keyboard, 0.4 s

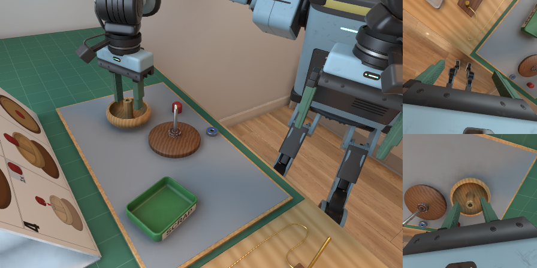R -135 361 554, 0 100 -1, -88 0 48, 46. L 233 250 335, 0 100 0, -86 0 51, 110. Base. Camera 426, 6 63 78, 100 -9 0

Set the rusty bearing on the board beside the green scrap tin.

R> d48 r50 s28
